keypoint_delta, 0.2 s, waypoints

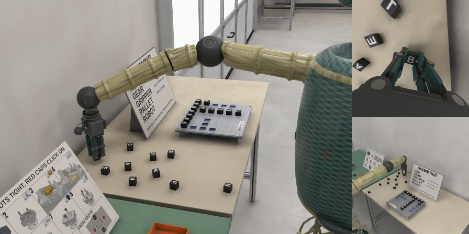R -346 787 1342, 0 100 -1, -61 0 79, 24. Base. Camera 833, -2 43 90, 100 4 0

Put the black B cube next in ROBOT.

R514454500485501518514501482 B500500500
